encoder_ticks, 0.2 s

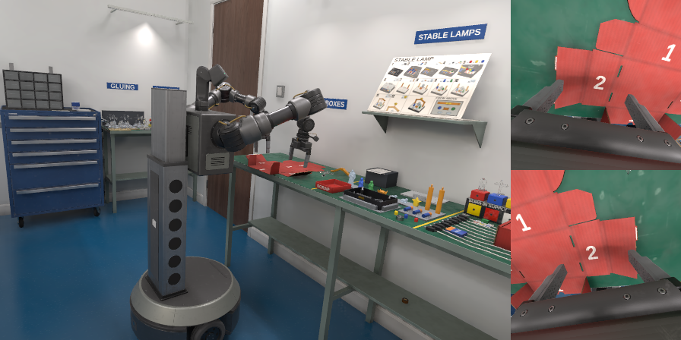R joints 119 22 -115 95 -66 28 -16, 552 -156 76, 0 13 -99, 0 -99 -13, 110. L joints 121 22 -121 96 -61 29 -16, 553 168 75, 0 -13 -99, 0 -99 13, 110. Torso joints 550. Base. Camera -667 -1408 418, 58 78 -23, 81 -58 7
3399,2298,735,3130,1300,2363,1870,110,3429,2301,677,3142,1350,2380,1871,110,550,0,0,2048

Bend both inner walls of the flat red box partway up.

3389,2256,703,3022,1290,2394,1799,110,3416,2259,644,3039,1345,2412,1809,110,549,0,0,2048
